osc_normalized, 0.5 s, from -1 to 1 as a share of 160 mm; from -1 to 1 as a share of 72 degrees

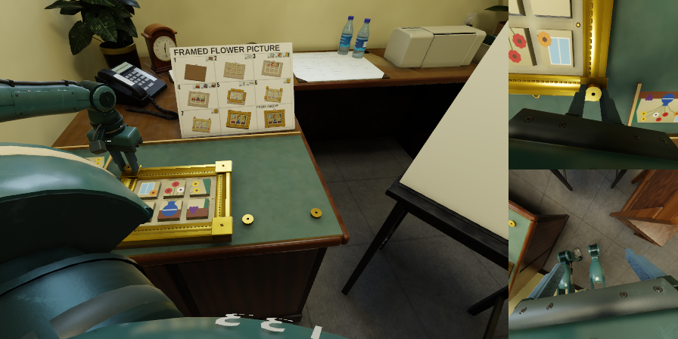R 374 -184 1047, 0 0 -100, 0 -100 0, 110. L 283 631 816, 0 0 -100, -51 86 0, 25. Base. Head 37 43. Camera 96 51 1273, 58 44 -68, 61 -80 0

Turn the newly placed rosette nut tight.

[0.000, 0.000, 0.000, 0.000, 0.000, 0.000, -1.00, 0.003, -0.006, -0.006, -0.002, 0.002, 0.125, 0.27, -0.002, -0.001, 0.000, 0.000, 0.000]
